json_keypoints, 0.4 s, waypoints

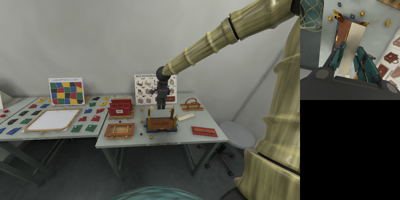R 645 -240 197, 1 0 -100, 98 -20 1, 35. Base. Camera 135 -23 648, 78 -21 -60, -26 -97 0
{"arm": {"points": [644.4, -240.2, 317.0, 618.4, -234.3, 196.8, 672.0, -245.3, 197.1]}, "base": [0.0, 0.0, 0.000]}

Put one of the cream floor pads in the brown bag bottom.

{"arm": {"points": [648.5, -244.8, 233.5, 627.0, -238.3, 113.5, 671.0, -248.0, 113.6]}, "base": [0.1, 0.0, 0.000]}
